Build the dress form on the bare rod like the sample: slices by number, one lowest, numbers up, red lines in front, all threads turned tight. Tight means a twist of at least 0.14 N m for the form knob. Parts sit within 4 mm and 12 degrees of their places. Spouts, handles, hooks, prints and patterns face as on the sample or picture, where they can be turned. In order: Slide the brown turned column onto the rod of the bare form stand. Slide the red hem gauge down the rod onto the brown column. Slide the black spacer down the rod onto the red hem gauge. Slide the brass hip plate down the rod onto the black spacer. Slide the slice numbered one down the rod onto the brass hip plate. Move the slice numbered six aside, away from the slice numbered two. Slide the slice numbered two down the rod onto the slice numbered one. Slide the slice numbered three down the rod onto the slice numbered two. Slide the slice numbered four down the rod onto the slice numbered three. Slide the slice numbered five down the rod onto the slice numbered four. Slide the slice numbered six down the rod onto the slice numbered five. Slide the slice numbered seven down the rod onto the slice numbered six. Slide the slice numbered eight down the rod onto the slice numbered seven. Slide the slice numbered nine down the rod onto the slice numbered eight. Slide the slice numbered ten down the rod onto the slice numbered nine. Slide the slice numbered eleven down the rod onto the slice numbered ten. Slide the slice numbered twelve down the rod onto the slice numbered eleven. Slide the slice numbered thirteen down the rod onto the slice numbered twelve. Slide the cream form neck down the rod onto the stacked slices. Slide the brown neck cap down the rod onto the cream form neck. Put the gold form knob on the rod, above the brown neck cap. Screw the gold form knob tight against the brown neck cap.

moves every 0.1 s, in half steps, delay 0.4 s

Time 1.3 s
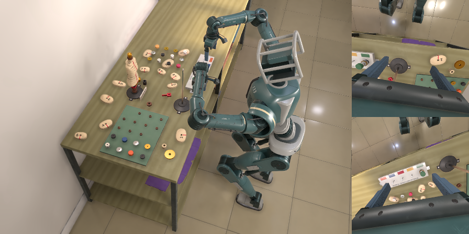C552 R548835633499600500455500411110e617791663 L531854565500600500455500411110e524809490

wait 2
R500498502500504500500
R501496504500510502500
R501494504501516504500
R503492506501522506500
R503490508501528508500e513502508
R502488512501534508500e515504510
R504486513499540510500e517502510
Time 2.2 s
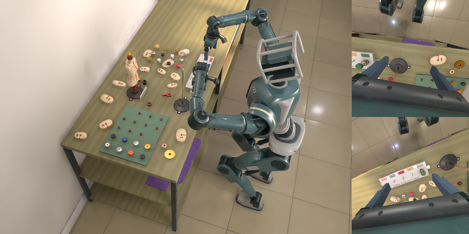C552 R548835634498600500451499413110e617791663 L531854565500600500455500411110e524809490

R504482513498546512500e523502511
R506480515498550514500e525502509
R506480517496554516500e527500509
R506478519496558518500e531502512
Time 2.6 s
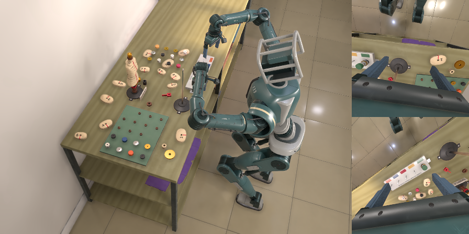C552 R549832636493600502433496426110e620791665 L531854565500600500455500411110e524809490

R508476519494562519500e533502512
R510474517489564521500e533504512
R510472517487566521500e535506512
R510472519485568522500e535506512
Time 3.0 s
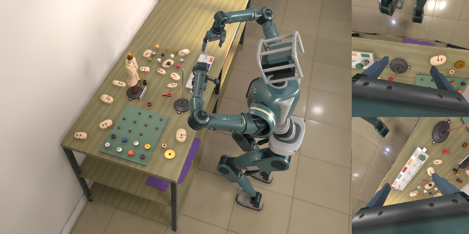C552 R550828639483598503411486456110e626791667 L531854565500600500455500411110e524809490

R512472520483568524500e535508510
R512470520481568526500e537508511
R514470518479568526500e535510510
R514470518476566527500
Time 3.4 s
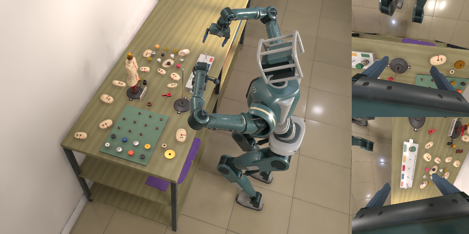C552 R552822643471595507405470503110e633792670 L531854565500600500455500411110e524809490

R514472518474564527500
R514472516474562527500
R514472514472560527500
R514472514470556528500
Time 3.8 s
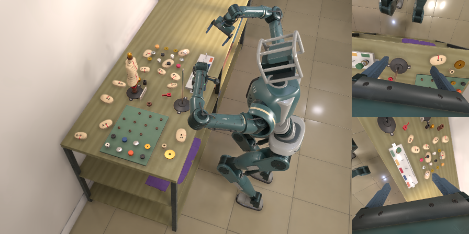C552 R555816647457590510426459553110e640794672 L531854565500600500455500411110e524809490

R514474514470550526500
R515476512473546525500
R513478510475542523500
R513480510475538523500
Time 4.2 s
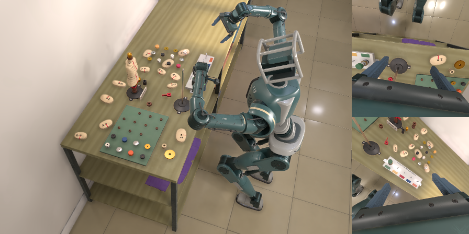C552 R558810651445583515466462586110e648796674 L531854565500600500455500411110e524809490

R511482509477532519500
R511484507480528518500
R509488505482524514500
R507490505484518512500
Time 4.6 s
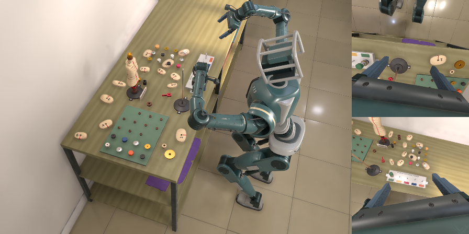C552 R561804653436575518502478598110e654798675 L531854565500600500455500411110e524809490

R503492504489512509500
R504494502493508505500
R502498500498504504500
hold
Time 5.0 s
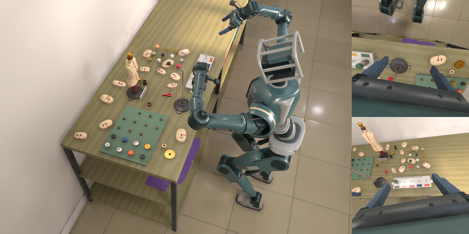C552 R563801655432570520523495597110e657801675 L531854565500600500455500411110e524809490

hold
B500499502
B502497511
B504493523
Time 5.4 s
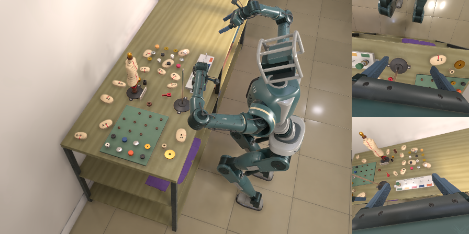C552 R563800655430568521528500596110e659801676 L531854565500600500455500411110e524809490

B506489536
B508485548
B509482559
B511480566
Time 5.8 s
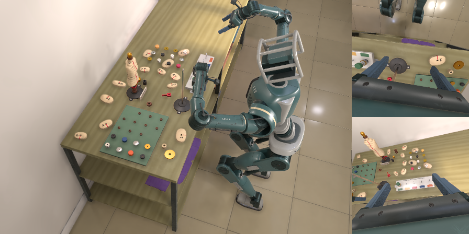C552 R561800655429568519526500597110e657802677 L531854564500600500457500410110e525809490

B512479572
B513478575
B513477577
B513477577
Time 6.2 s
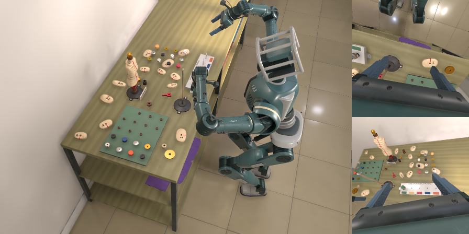C552 R546800650427568508511500599110e639802685 L529854555500600500471500404110e533809482

B512478573
B512480567
B510483559
B508486549
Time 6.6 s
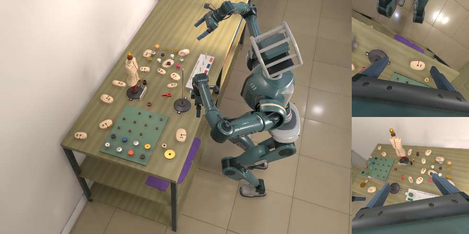C552 R524800639427568492489500599110e608802694 L529854543500600500493500400110e549809472

B506489538
B504492525
B502496512
hold
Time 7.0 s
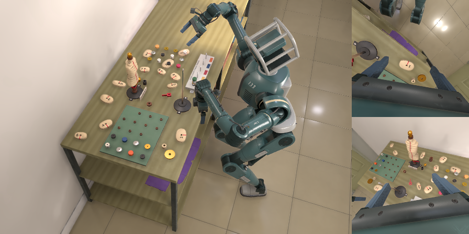C552 R508801626430568478470500595110e578802696 L531854532500600500513500401110e565809467

hold
hold
hold
hold
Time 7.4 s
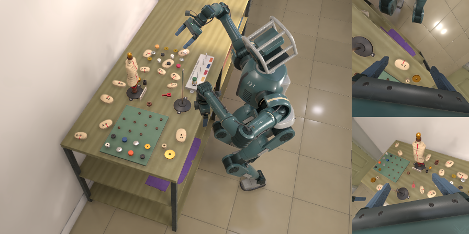C552 R503800621432568474464500593110e566802695 L532854529500600500519500402110e572809466

L496500501500500502500
L488498502501498506500
L475496503504498513500
L465492504506496519500e509492495
L453488504507496525500e511488495
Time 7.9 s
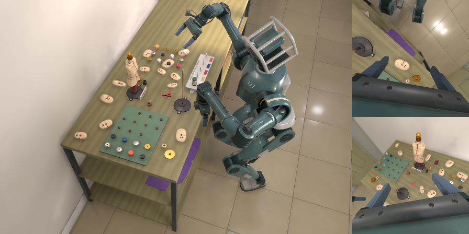C552 R503800621432568474464500593110e566802695 L532854529500600500519500402110e572809466

L441480505510496532500e511490495
L429472505511496538500e513490494
L421462502511496544500e515486494
L415448501510498550500e517484494
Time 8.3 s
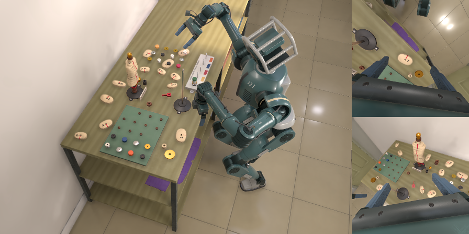C552 R503800621432568474464500593110e566802695 L526853530490599503521505402110e573808465

L411432501511502554500e517486492
L411418501511504560500e519484492
L413402501510508564500e523482491
L423386502508512567500e525482491
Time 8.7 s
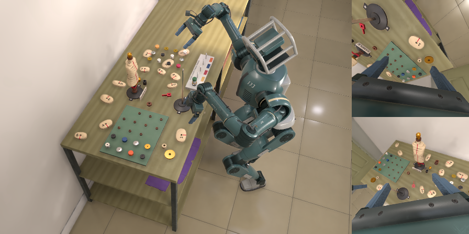C552 R503800621432568474464500593110e566802695 L511846530461592509520518404110e575806464

L435372502503516571500e526484489
L451362506499522572500e528484489
L470354510493528574500e528486489
L492352517484532575500e530486490
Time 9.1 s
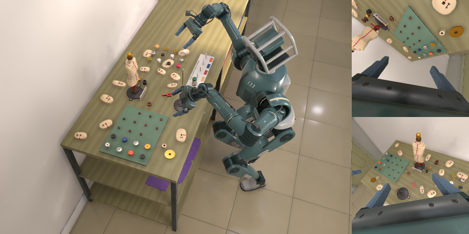C552 R503800621432568474464500593110e566802695 L492827531427566518504530405110e579802463

L515354522472534579500e530486490
L537368527455536581500e530490488
L553388529441532583500e528496487
L563412528431528584500e526500487
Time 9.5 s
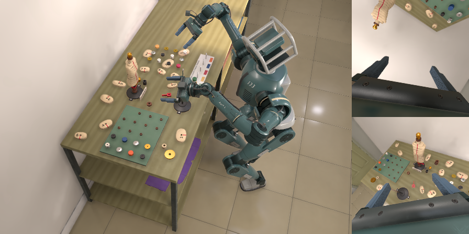C552 R503800621432568474464500593110e566802695 L483798532408521532472521406110e585798461

L567438529423522583500
L567462525419518582500
L564488520416516578500
L559510514414512574500e522504489
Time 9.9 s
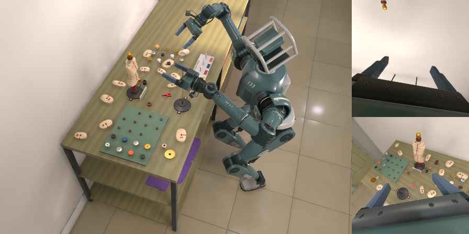C552 R503801621432568474464500593110e566802695 L491772538418484555453464419110e591796459

L550528506415510568500
L537544495416508562500
L528552483416508558500e517504490
L518558470419506552500e515508490
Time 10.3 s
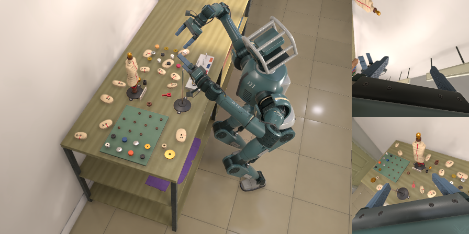C552 R503800621432568474464500593110e566802695 L505765543438483577484407467110e597795457

L508562457422504545500e517506492
L503560448425502539500e517502494
L499554441429500533500e517502494
L496548437434498528500e515502494
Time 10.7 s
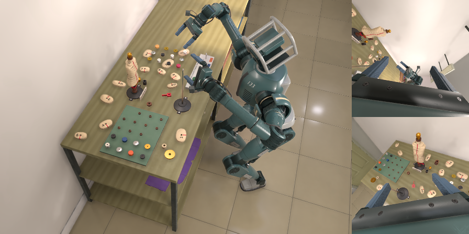C552 R503800621432568474464500593110e566802695 L513775541446509584528408528110e601796455

L492542434439498520500e513502496
L494534435445498517500e510500497
L494530439452496514500e511502495
L495524443460496511500
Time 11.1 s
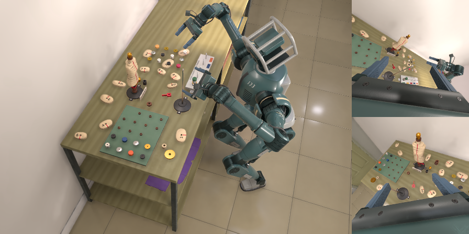C552 R503800621432568474464500593110e566802695 L513787529441537572549446568110e604797453

L496518451467496506500
L497512459473498505500
L500508472479498503500
L500506482488498500500
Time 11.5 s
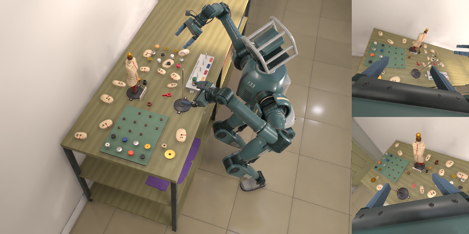C552 R503800621432568474464500593110e566802695 L512794515435554553553482583110e607798452

L499504492
L498500498
hold
hold
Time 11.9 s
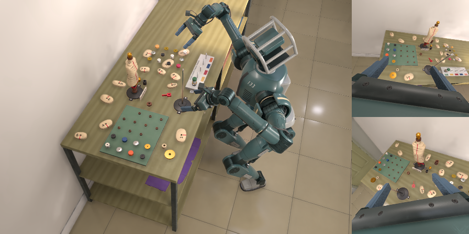C552 R503800621432568474464500593110e566801695 L512797507432560542552499586110e608798452

R474524511500502500460 L513504490498484498500
R447548523500504500460 L529510479497468496500
R428566531498504500460 L536512474497462494500
R421568534498506500460 L536512472497462494500e523504495
R417572536500506500460 L536510472497464494500e515508496
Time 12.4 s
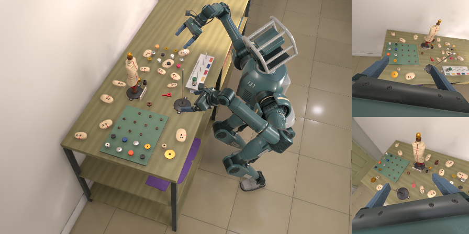C552 R503800621432568474464500593110e566801695 L512797507432561541552500586110e608798452

R419570536500508502467 L536510472499464492500e508506497
R419570536500508502500 L536510472499462492500e504504497
R419570536500508500500 L533510476499464494500e500502498
R419572536500506500500 L520506484501478496500e498502500
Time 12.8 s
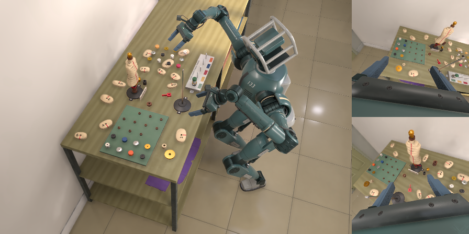C552 R489813626431568475467501594082e565808697 L519799502427564521528501596110e614798451

R419570536500506502500 L507502495
R419570536500508502500
R419572536500508500500
R421572534500506500500
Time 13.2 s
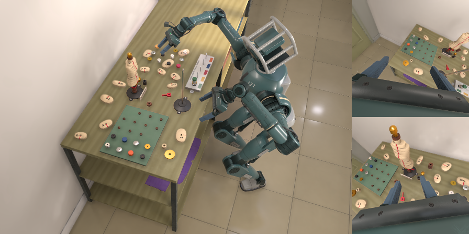C552 R472828634430568479472501596049e561813696 L526801496426568500501501600110e616799450

R421572536500506502500e463510473
R421572534
R421572532500504502500
R424574531500504500500
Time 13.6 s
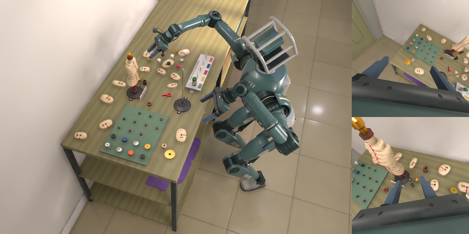C552 R454844641429568483477501597049e555816693 L527801495427568498498501600110e615799450

R428572527
R439564522500502502500
R450556516
R465548508
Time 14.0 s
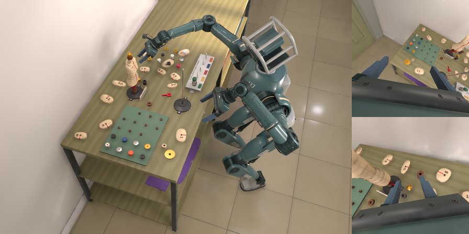C552 R437859649428568485480501598049e546819686 L527801495427568498498501600110e615799450

R476540501
R488522500
hold
hold
